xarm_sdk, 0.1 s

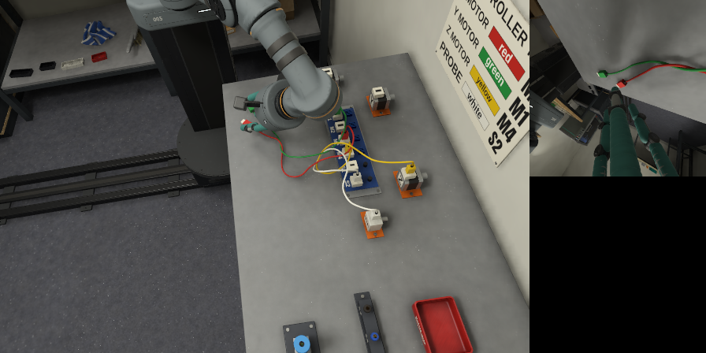R 475 180 70, -53 -46 -71, 53 47 -71, 45. Camera 1068 222 774, -51 -3 -86, 13 99 -11
arm.set_servo_cartesian([474.8, 180.4, 70.0, -135.1, -0.2, 131.1])
arm.set_gripper_position(298)

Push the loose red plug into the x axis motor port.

arm.set_servo_cartesian([467.0, 181.6, 49.5, -130.6, -0.2, 133.0])
arm.set_gripper_position(192)
